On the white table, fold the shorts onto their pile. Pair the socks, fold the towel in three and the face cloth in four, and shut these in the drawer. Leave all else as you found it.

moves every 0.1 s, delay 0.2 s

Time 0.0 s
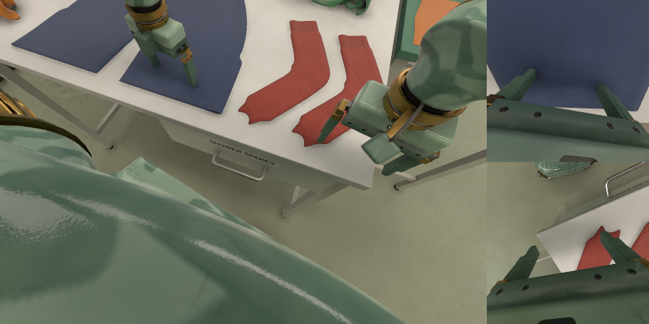C568 R551582292500600500415500553110e611522253 L458595353501600500586500448110e402504324 E532568

hold
E490490
E466464
E434431
E408405
E399395
E410407
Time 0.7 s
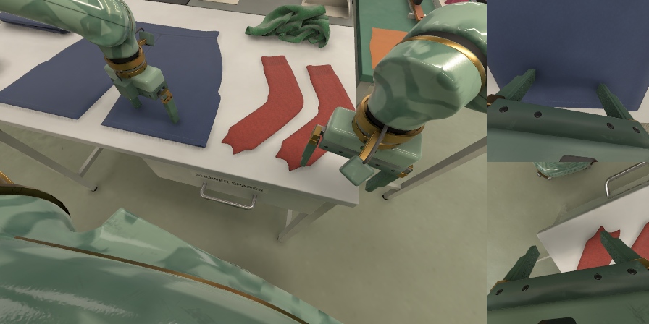C555 R538585298500600500405500533110e606524274 L434598337501600501595500469110e386506296 E519554

E439437
hold
hold
hold
hold
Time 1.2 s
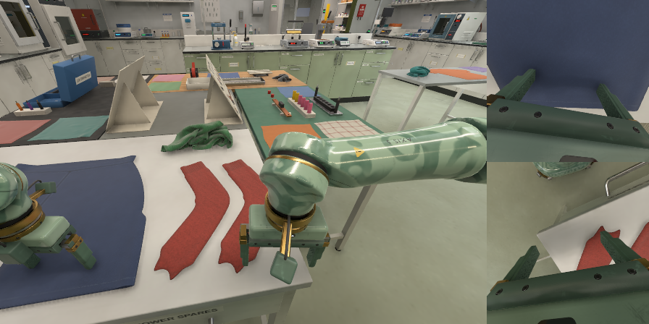C536 R517590302500600500400500501110e589529300 L406603307500600501600500500110e373511253 E500535

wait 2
E501500
E514500
E541500
E574500
E603500
E618500
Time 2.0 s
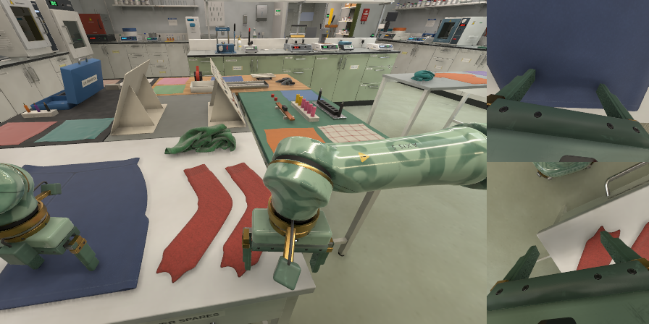C535 R521590301500600500400500506110e592529296 L410603311500600501600500495110e374511260 E503535

E615500
E594500
E560500
hold
hold
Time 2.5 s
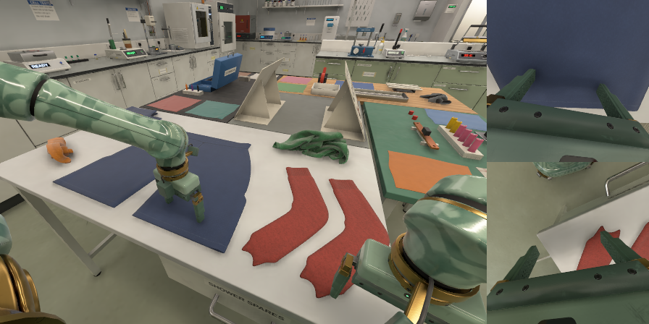C535 R556590278500600500422500562110e612529233 L471603349501600500579500439110e412512327 E538535

hold
hold
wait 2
R500499500 L500499500
R500497499 L500496499e502494499
R499492499e497487497 L499491499e504485497
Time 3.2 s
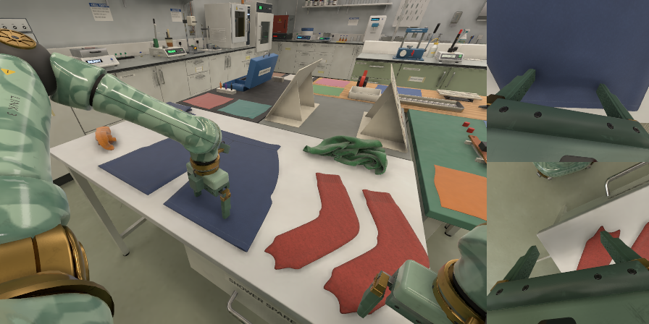C535 R559590274500600500426500567110e612529225 L479603351501600500575500434110e419512333 E542535

R499486499e495479496 L499486499e505478496
R499480499e494476495 L499481499e506474496
R500476499501500499500e493473494 L499477499e504471495
R500473499e493469493 L500473500501500499500e503469493
R499476499e493473494 L500475499e503473494
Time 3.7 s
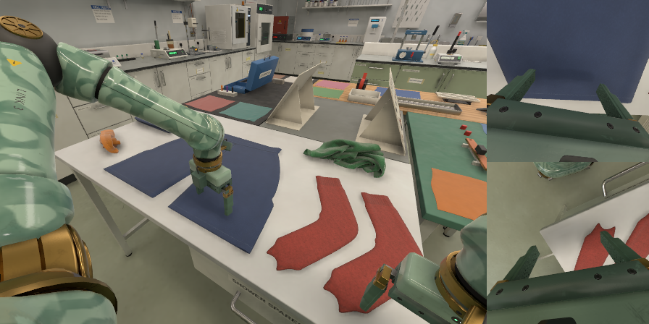C535 R562589277501600500426500567110e612526226 L481602354501600500575500434110e424507334 E542535

R499479500e494477495 L500479499500500500500e503477496
R500482500e495479495 L500482500e503480498
R500481499e494478495 L499481500e503479497
R500479499e494477495 L499479500e502478496
R500480500e495478496 L500479500e502479497
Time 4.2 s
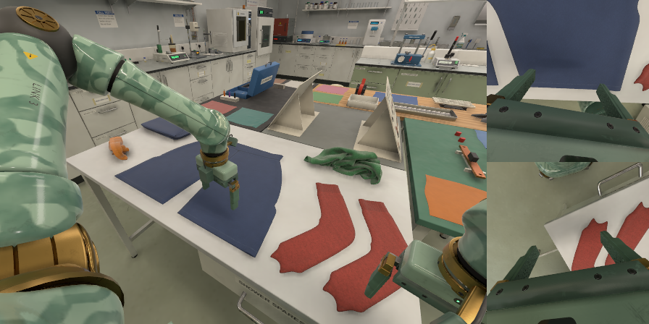C535 R565588280501600501426500567110e612525227 L485601357501600501575500434110e428506335 E542535

R500480500e495478496 L500480500e502479497
R500481500e495478496 L500481499e502480497
R500482499e495480496 L500482499e502481498
R500481499e495479496 L500480500e502480498
R500480500e495477497 L499480500e502479498
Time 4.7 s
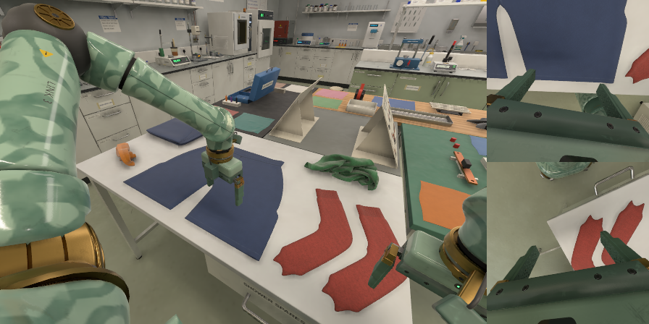C535 R568588284501600500426500567110e612523228 L488601361501600501575499434110e433505337 E542535

R500479500e495477497 L499479500e502478498
R500478500e495476497 L500478500e502478497
R500479500e495477497 L500479499e502479497
R500481500e495479497 L500481499e502481498
R500481500e496479498 L500481500e502481499
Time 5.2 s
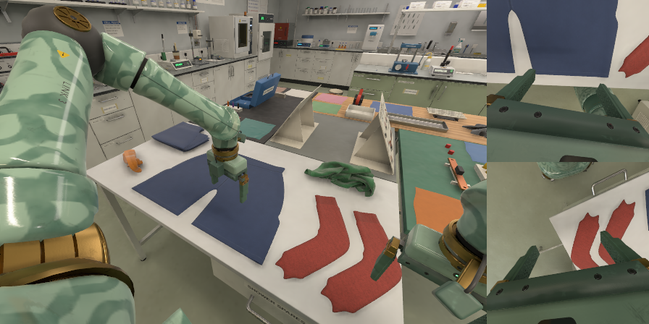C535 R571589288501600501426500567110e612522229 L491602365501600501575499434110e437505339 E542535

R500483500499500501500e496479498 L500483500e503481500
R500488499e496483499 L500487500e504484501
R500494499500500500500e498490499 L500493500500500501500
hold
L500500500
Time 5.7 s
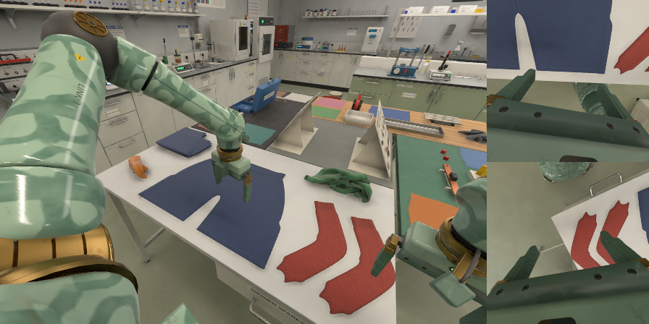C535 R573592290500600500426500567110e612522231 L493605367501600501575500434110e441506341 E542535

hold
hold
E502500
E517506
E545518
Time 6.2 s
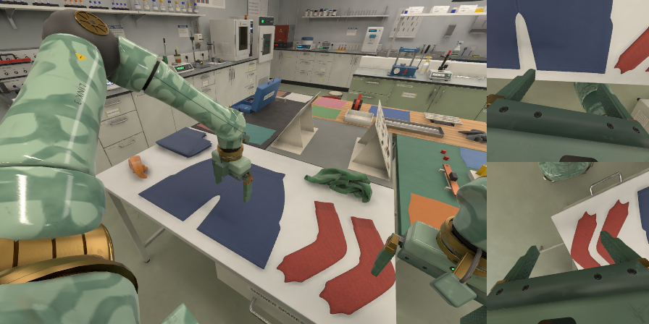C535 R573591290500600500426500567110e612522231 L493604367501600501575500434110e441506341 E542535

E578531
E604541
E613545
E603541
E575529
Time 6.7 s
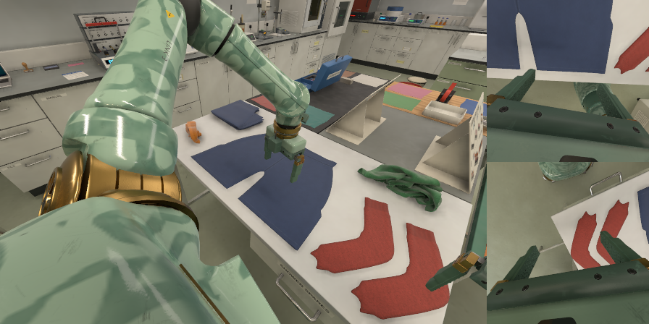C544 R590588259500600500458500591110e602519189 L546602361501600500543500410110e488503358 E565544

hold
hold
hold
hold
hold
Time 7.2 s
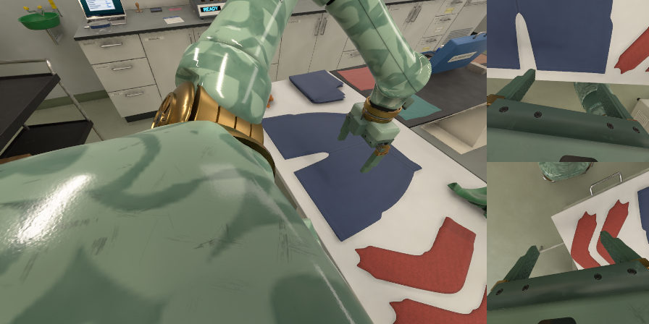C550 R593587237500600500483500599110e587517166 L577600347501600500519500402110e520502358 E580550

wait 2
B500501500
B500503499
B499506499
B499510498
B499513497
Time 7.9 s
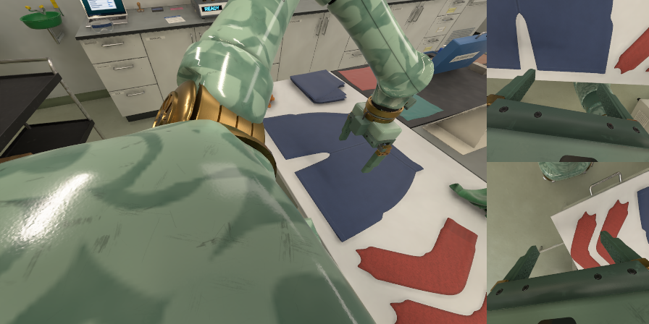C550 R593587237500600500483500599110e587517166 L577600346501600500518500402110e520502358 E580550

B499517496
B498520496
B498523495
B498526494
B498529494
